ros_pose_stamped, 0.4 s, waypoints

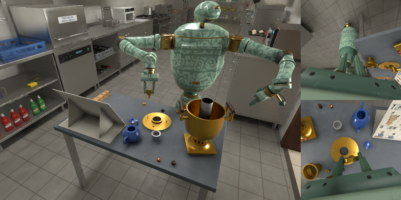R 378 -341 226, 34 -1 -94, 0 -100 1, 42. L 433 299 206, -43 -27 -86, 54 -84 -1, 21. Base. Camera 1390 -265 788, -85 -6 -52, -7 100 0
right_pose: {position: {x: 0.3784, y: -0.3413, z: 0.2264}, orientation: {x: 0.985, y: 0.003, z: 0.174, w: 0.006}}
right_gripper: {position: 0.0416}
left_pose: {position: {x: 0.4331, y: 0.2989, z: 0.2062}, orientation: {x: 0.926, y: 0.272, z: -0.252, w: 0.070}}
left_gripper: {position: 0.0208}
base: {forward: 0.0000, left: 0.0000, turn_left: 0.000}

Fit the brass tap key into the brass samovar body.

right_pose: {position: {x: 0.4408, y: -0.2069, z: 0.2399}, orientation: {x: 0.984, y: 0.014, z: 0.176, w: 0.001}}
right_gripper: {position: 0.0318}
left_pose: {position: {x: 0.4329, y: 0.2990, z: 0.2062}, orientation: {x: 0.926, y: 0.272, z: -0.252, w: 0.070}}
base: {forward: 0.0001, left: 0.0001, turn_left: 0.000}
